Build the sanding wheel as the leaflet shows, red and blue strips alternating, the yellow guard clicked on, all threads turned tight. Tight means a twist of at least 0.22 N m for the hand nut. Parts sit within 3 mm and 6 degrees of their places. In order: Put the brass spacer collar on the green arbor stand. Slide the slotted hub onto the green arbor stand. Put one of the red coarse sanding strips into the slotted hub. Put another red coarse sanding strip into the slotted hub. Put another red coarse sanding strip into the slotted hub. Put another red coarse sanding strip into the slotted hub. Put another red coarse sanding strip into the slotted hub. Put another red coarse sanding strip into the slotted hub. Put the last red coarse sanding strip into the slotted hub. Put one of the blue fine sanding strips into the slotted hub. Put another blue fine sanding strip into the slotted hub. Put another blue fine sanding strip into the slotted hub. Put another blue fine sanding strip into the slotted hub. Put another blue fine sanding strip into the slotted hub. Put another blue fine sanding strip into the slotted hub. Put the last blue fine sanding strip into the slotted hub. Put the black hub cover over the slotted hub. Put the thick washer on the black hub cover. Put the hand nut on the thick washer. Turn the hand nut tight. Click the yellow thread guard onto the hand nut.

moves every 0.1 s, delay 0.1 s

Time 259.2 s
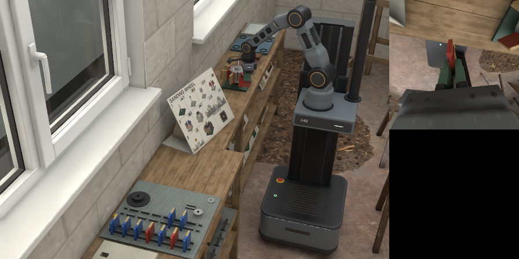C532 R578819900499600499500501600009e632715862

R516493564500514500500
R516495564500514500500
R515500561501513499500
R513504554501512499500
R510506542501509499500
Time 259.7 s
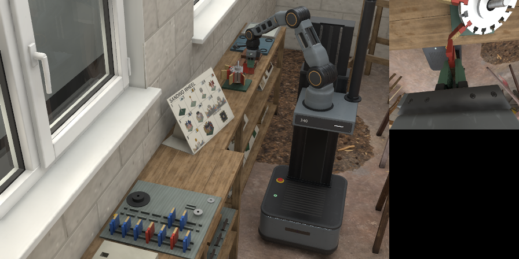C532 R586815934499600500525501597009e633722877

R506506529501506499500
R502503514501503499500
R500501504
hold
hold
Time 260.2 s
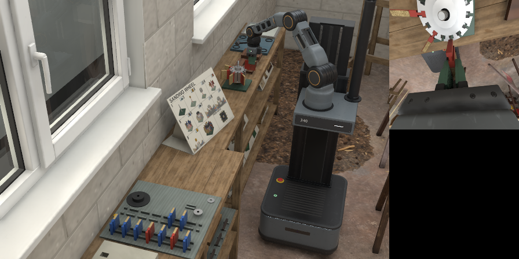C532 R589817947500600501534499594009e632728885

hold
R500500500
R500500501
hold
R500499501
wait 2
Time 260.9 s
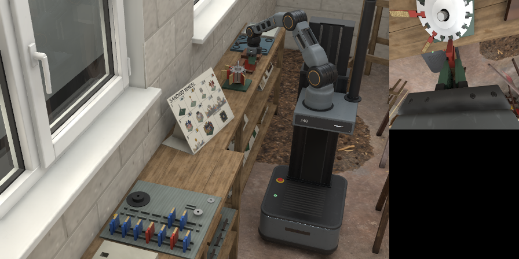C532 R589817948500600501534499594009e632729885

R499502501500498500500
R499504502500497500500
R499508502
R500513501
R500523500
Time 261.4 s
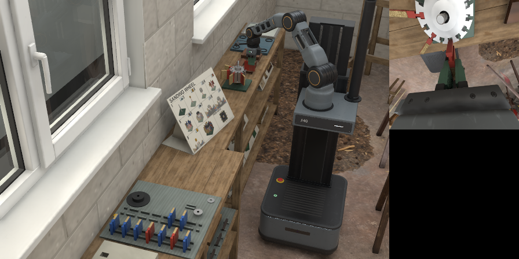C532 R589820948500600501532499595009e631730886

R501531499
R501531498499502500500
R501525498500503500510
R501516499500502499505
R501507499
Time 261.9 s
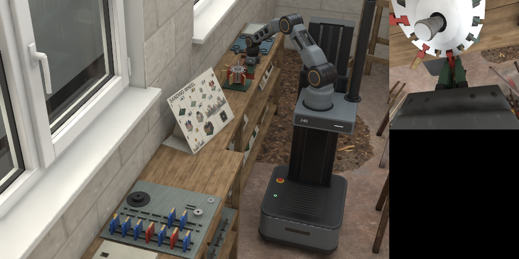C532 R588834948500600501534500594010e628735890

hold
R500500499
hold
R500500500
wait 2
R500490499500499500512
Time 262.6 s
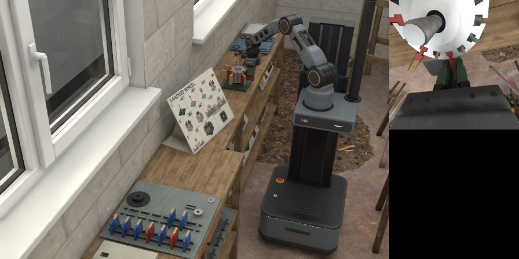C532 R589835948500600500534500594014e628736890

R499480497
R497477489500497500500
R494481477500494500500
R490485462500490500500
R487489450500487500500
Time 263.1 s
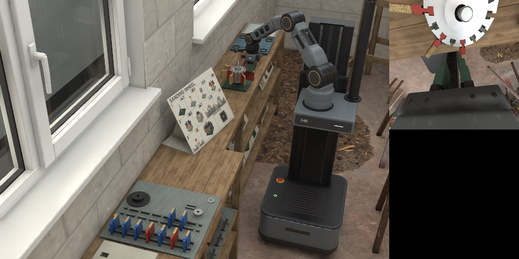C532 R587825941500600501528499596026e629730885

R485494442500485500500
R484499440500484500500
R483501439499483500500
R484502440499484500500
R484502439500484500500
